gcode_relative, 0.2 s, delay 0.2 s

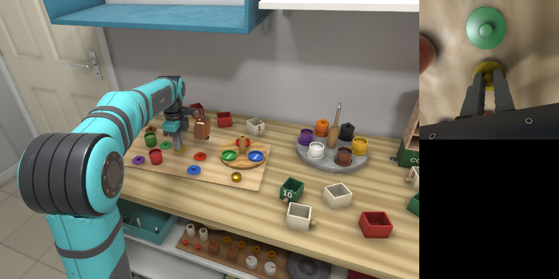R 695 -30 30, 0 0 -100, 97 -22 0, 13. Camera -154 -244 641, 82 10 -57, 8 -100 -6

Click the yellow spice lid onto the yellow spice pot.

G91 G1 X-1.3 Y-8.4 Z28.1 A0.2 B-0.4 C-0.5 S0.0
